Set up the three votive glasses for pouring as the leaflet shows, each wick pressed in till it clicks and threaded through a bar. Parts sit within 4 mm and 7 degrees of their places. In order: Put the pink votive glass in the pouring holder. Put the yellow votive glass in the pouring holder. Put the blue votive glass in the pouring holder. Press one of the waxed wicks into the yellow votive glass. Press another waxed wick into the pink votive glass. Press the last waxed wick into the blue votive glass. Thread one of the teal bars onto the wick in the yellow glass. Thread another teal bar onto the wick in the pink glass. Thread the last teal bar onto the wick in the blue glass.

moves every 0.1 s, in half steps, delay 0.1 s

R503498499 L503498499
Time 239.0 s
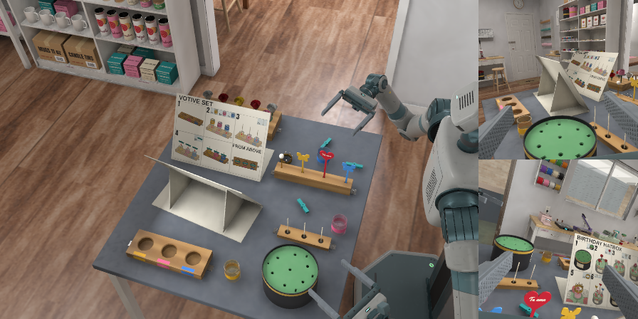C548 R571833584433508426426482565128e665896636 L543842431438507578577491563128e650891377

R503496499 L503494499
R502488501e500490500 L503488499e500490500
R502476501e500478500 L502476501e500478500
R502464501e501464498 L502462501e499464502
R503452499e500454500 L502452501e498454499
R503440499e497444505 L503440499e496446495
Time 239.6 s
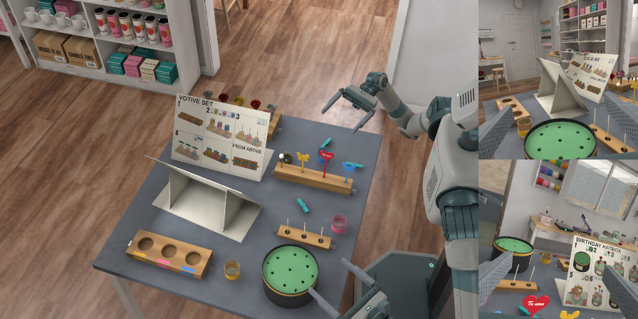C548 R571830584433508426426482565128e665893637 L543839431438507578577491563128e650888377

R503436499e493442507 L503436499e496442495
R502436501e494442506 L503436499e496442495
R502442501e498444503 L502442501e499444497
R502444501e499446502 L502444501e498446499
R503448499e501450498 L502448501e502448501
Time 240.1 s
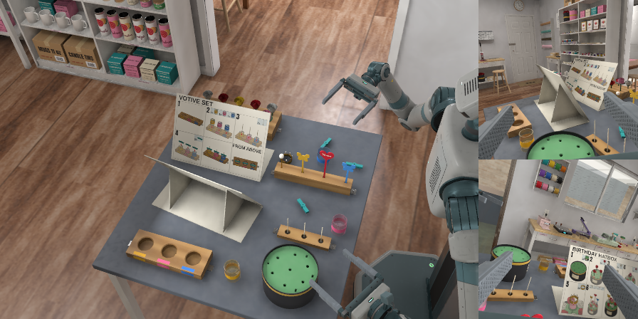C548 R571817584433508426426482565128e664881638 L542826431438507578577491563128e649876376

R504448500e501450498 L503446499e500448500
R504446500e500448500 L503446499e500448500
R503446499e500448500 L503446499e500450500
R502446501e500448500 L503446502e500448500
R502448501e501450498 L502448501e501450503
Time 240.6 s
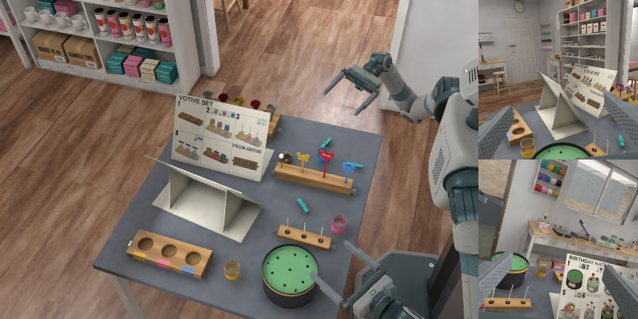C548 R571806584433508426426482565128e664870638 L542815431438507578577491563128e649864376

R502448501e501450498 L502448501e501448503
R503446499e500448500 L503446499e500448500
R503446499e500448500 L503444499e500448500
R503444499e500448500 L503444499e500446500
R503444499e498446499 L503444499e500446500
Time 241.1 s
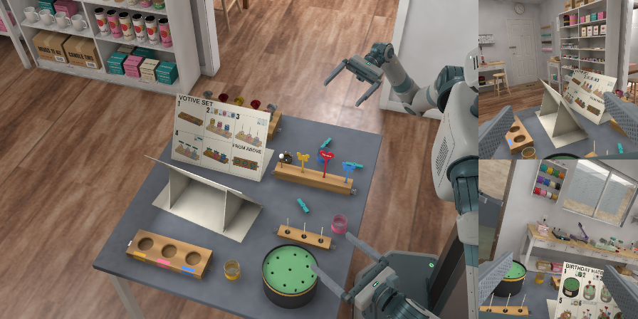C548 R571795584433508426426482565128e664858638 L542804431438507578577491563128e649853376

R503446499e501448498 L503446499e500446500
R503446499e501448498 L503446502e500448500
R503452502e503450495 L503450502e502450504
R503460502e506456490 L502460501e505456508
R503472502e506470490 L503472499e505468508
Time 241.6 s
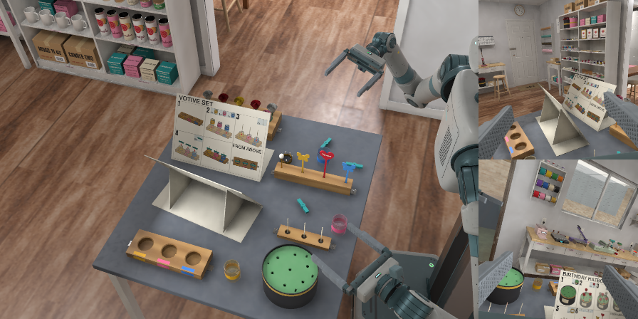C548 R571783584433508426426482565128e665847637 L543792431438507578577491563128e649842377

R503484499e503484495
hold
hold
hold
B500501499
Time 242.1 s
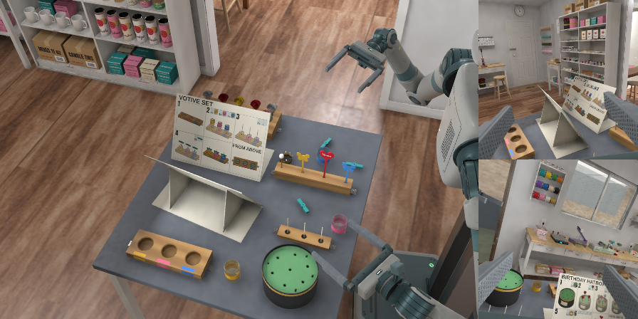C548 R571780584433508426426482565128e666843636 L543789431438507578577491563128e650838378

B500504494
B499510484
B498517472
B498524462
B497530453
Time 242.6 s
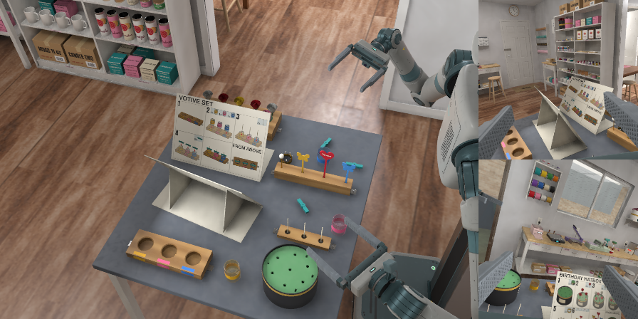C548 R574780585430508429429482568128e671843632 L539789434442508581580491559128e644838375

B497535444
B497540437
B498544431
B498547426
B498548423
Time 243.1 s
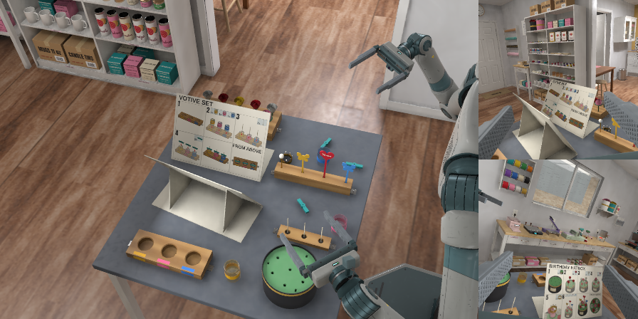C548 R591780584416508447446482582128e695843609 L523789444461507592591491540128e612838364

B497549421
B497549421
B497548423
B498546427
B498543432
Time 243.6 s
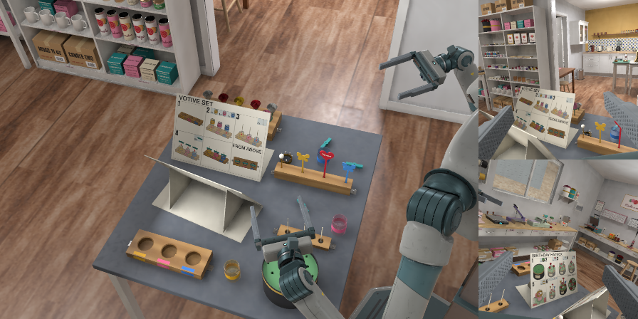C548 R611780578404508474473482594128e719843571 L505789463489507599599491511128e568838361

B497539438
B497534445
B498529454
B498522464
B498516475
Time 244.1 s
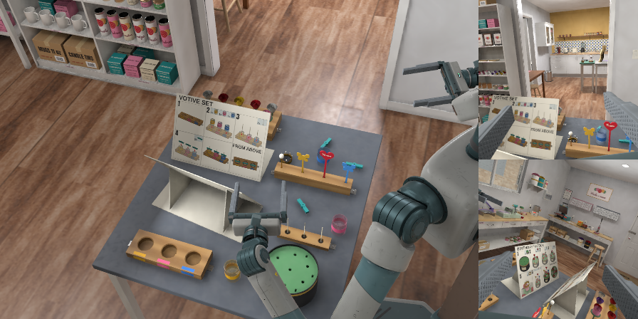C548 R625780569400508496494482598128e729843539 L496789481512507599599490489128e534838368

B499509485
hold
hold
hold
hold
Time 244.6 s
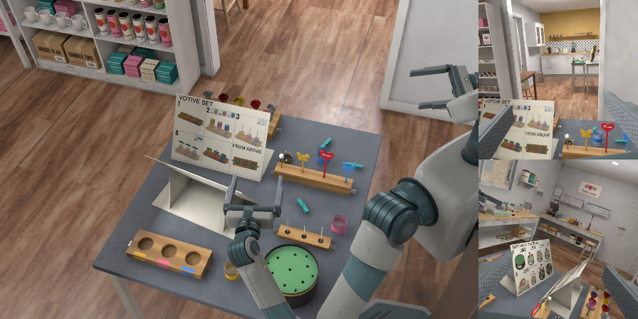C548 R628780567400508501499482598128e730843531 L495789486517507598598491484128e527838370

hold
hold
L501498498
L505496503503500499500
L508490510506502499500e500502504
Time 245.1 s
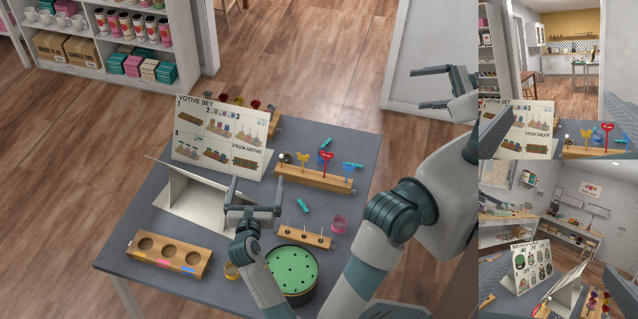C548 R628780567400508501499482598128e730843531 L495789486517507598598491484128e527838371

L511486516510502499500e497504508
L511482523513502498500e498506511
L514478530518502497500e499510516
L517472534522502495500e500512519
L518468539525502494500e501514522
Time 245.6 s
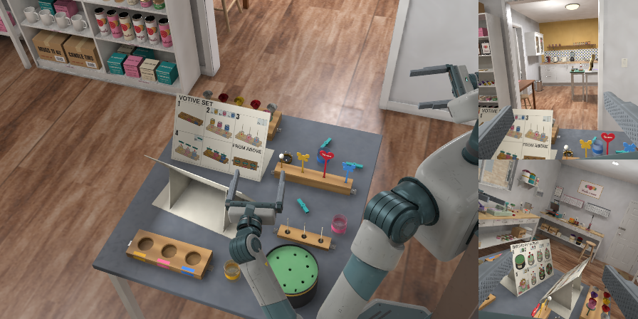C548 R628780567400508501499482598128e730843531 L497786490518500598598491482128e527839372

L520464543529502492500e499516525
L518460547531502491500e499516528
L517460548533500488500e501520533
L515460552534496486500e501520536
L512462552534494483500e502522539
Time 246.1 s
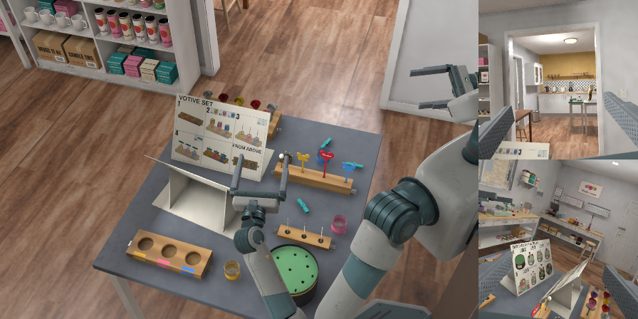C548 R628780567400508501499482598128e730843531 L500779500519478596597489478128e527842378

L509464555531492480500e503522542
L505470557531490477500e501522543
L504478559528488473500e502522546
L500492561523484470500e501522548
L498504564518482467500e503522549
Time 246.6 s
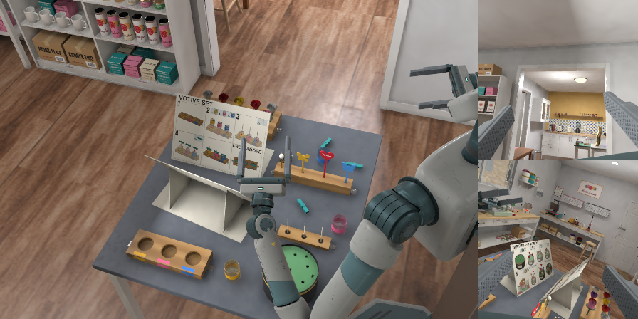C548 R628780567400508501499482598128e730843531 L502772513508454588596479480128e527847387

L498518567512482465500e502520550
L502532572506482464500e501516552
L508550575499480464500e501516552
L517568579489480465500e498514553
L526586580482482465500
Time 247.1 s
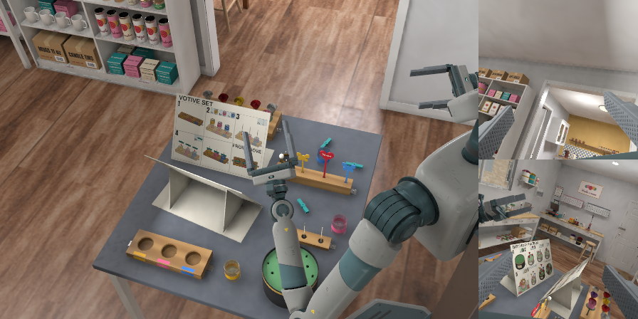C548 R628780567400508501499482598128e730843531 L502776528483447583589456490128e528851398

L538600580473484467500
L551614577467486470500
L565626571459488475500
L579634563453492478500
L592640552448496482500e493502552
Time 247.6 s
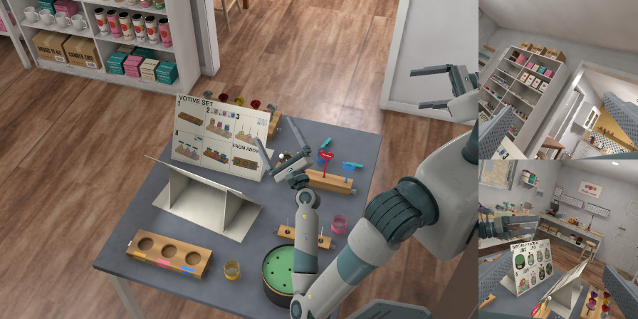C548 R628780567400508501499482598128e730843532 L510798545462469587577437511128e529855410

L602644540445500487500e492500551
L609644525443502490500e492500551
L611642510439506495500e495500551
L612636494439508500500e496498549
L610630478440512503500e495498546
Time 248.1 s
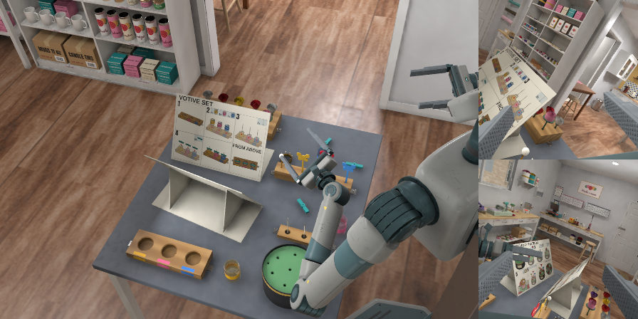C548 R628780567400508501499482598128e730843531 L532829554459509591570440538128e530856420

L605622466442514506500e497498543
L600612456444516510500e498498541
L590600450446516511500e498496541
L580590443449516513500e497496538
L567578441454516514500e498496534
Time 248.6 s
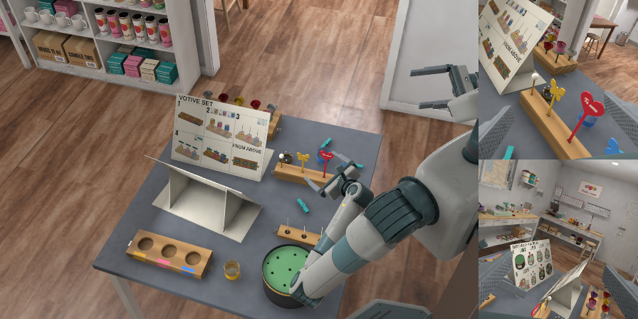C548 R628780567400508501499482598128e730843531 L556857547466547581578466552128e530856430

L557568439458516514500e498498529
L547556442463514515500e499498528
L538548446467512512500e500496526
L531538451472510511500e501496522
L524530458478510510500e499498516
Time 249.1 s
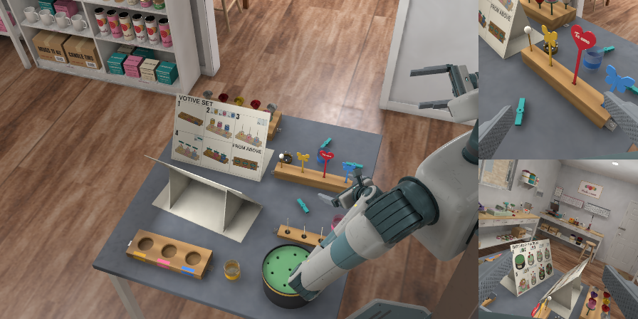C548 R628780567400508501499482598128e730843531 L567870535467565569586490550128e530855435

L517522468481508507500e500498512
L510514476487506506500e501498510
L505508484
hold
hold
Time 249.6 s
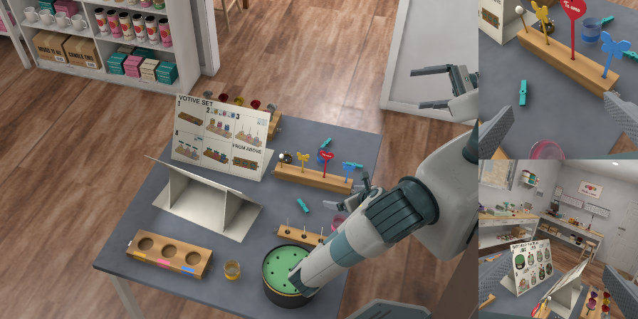C548 R628780567400508501499482598128e730843531 L570875530467570563589500546128e530855437

hold
hold
hold
L499496497
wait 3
L499502483
L499508467500500500473
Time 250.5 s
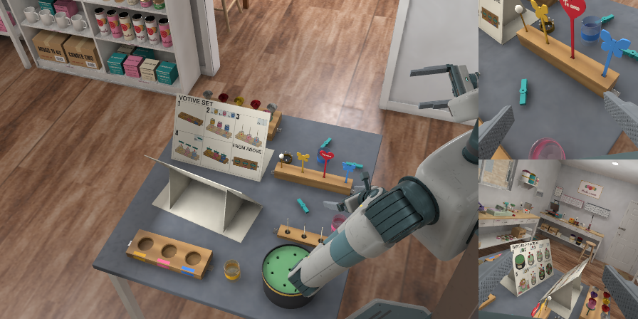C548 R628780567400508501499482598128e730843531 L570874529467571563589500546128e530855437

L501520442
L503530422500500500475
L505534412
L506534414
L503532434
